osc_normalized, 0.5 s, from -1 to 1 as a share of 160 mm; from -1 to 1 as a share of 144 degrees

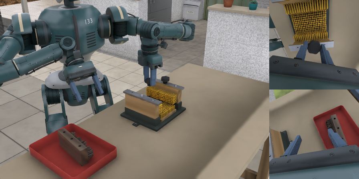R 435 -17 190, 65 21 -73, 30 -95 0, 80. L 388 240 184, 0 1 -100, 98 18 0, 36. Base. Camera 1381 -186 674, -84 31 -44, 35 94 -1

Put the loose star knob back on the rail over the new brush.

[0.000, 0.000, 0.000, 0.000, 0.000, 0.000, -0.46, 0.022, -0.214, -0.171, -0.002, 0.001, -0.020, 0.52, 0.000, 0.000, 0.000]
